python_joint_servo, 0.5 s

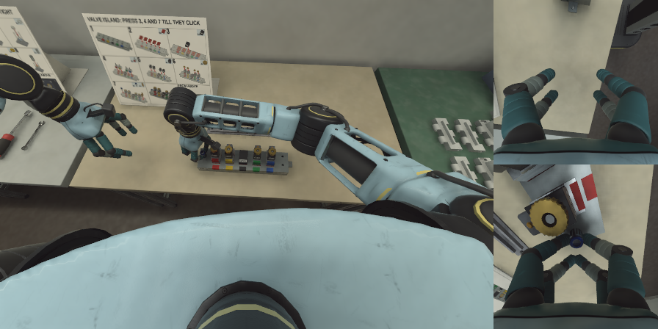R joints 62 -6 -80 78 -121 90 111, 399 140 61, 4 10 -99, -86 52 1, 14, tips 19 -14 130, 19 16 131, -19 4 130, -19 -6 130. L joints 100 87 -101 119 101 -82 31, 388 322 165, 0 -22 -98, -100 2 0, 58, tips 19 37 131, 19 -37 131, -19 -36 131, -19 37 131. Torso joints 717. Base. Camera 112 -3 572, 39 -4 -92, -9 -100 0
right.servo_j([1.086, -0.105, -1.397, 1.366, -2.120, 1.564, 1.941])
right.gripper.move(0.014)
right.move_thumb(0.019, -0.014, 0.130)
right.move_index(0.019, 0.016, 0.131)
right.move_middle(-0.019, 0.004, 0.130)
right.move_ring(-0.019, -0.006, 0.130)
left.servo_j([1.747, 1.511, -1.761, 2.085, 1.756, -1.437, 0.537])
left.gripper.move(0.058)
left.move_thumb(0.019, 0.037, 0.131)
left.move_index(0.019, -0.037, 0.131)
left.move_middle(-0.019, -0.036, 0.131)
left.move_ring(-0.019, 0.037, 0.131)
torso.move(0.717)
base.move(0.000, 0.000, 0.000)

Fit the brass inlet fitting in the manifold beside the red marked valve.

right.servo_j([1.078, -0.106, -1.405, 1.357, -2.127, 1.552, 1.938])
right.gripper.move(0.000)
right.move_thumb(0.019, 0.001, 0.123)
right.move_index(0.019, -0.010, 0.118)
right.move_middle(-0.019, -0.019, 0.116)
right.move_ring(-0.019, 0.017, 0.117)
